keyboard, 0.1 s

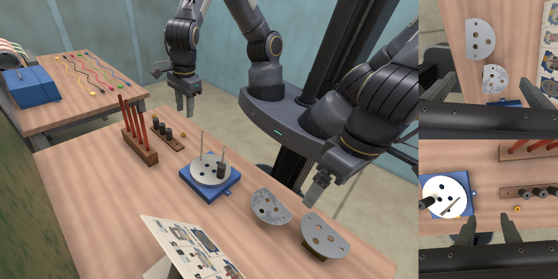R -62 341 555, 0 100 0, -69 0 72, 41. L 271 338 256, 0 100 0, -85 0 -52, 110. Base. Camera 552, 3 64 77, 100 -5 0

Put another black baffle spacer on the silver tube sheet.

R> a15 f8 w16
